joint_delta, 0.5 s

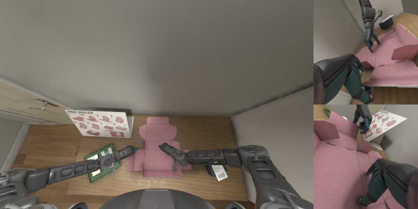R joints 28 39 -110 97 -28 -32 75, 186 -64 16, -1 1 -100, 56 83 1, 48, tips 13 4 124, 14 90 125, 6 43 73, -10 40 65. L joints 12 64 -92 106 -80 -13 108, 172 186 64, 7 -14 -99, -47 87 -16, 29, tips 16 -16 107, 16 -77 108, 6 -44 74, -10 -40 66. Torso joints 711. Base. Head 0 69. Camera 216 0 949, 36 0 -93, 0 -100 0

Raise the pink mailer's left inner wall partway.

R491488500471497504505501t502500500i501502500m500500500r500500500 L638456358626909375137499t499500500i500499500m500500500 B500500500 E500500
